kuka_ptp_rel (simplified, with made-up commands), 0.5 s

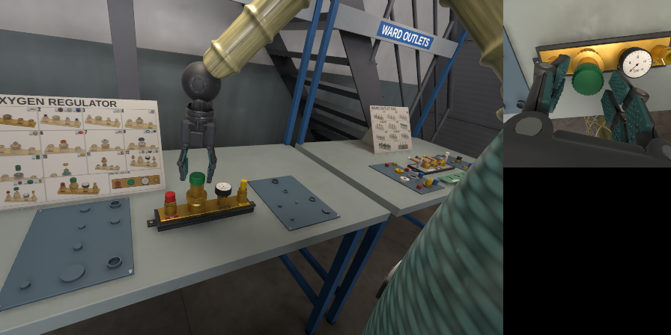R joints 137 5 31 109 -39 -40 87, 671 2 1028, 0 1 -100, -56 -83 -1, 55. Torso joints 700. Camera 181 255 1334, 66 -60 -45, -61 -78 14

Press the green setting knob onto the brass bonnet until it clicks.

PTP_REL {A1 2.89, A2 1.90, A3 1.84, A4 -0.37, A5 1.62, A6 -4.43, A7 -1.23}
GRIP(86.7)
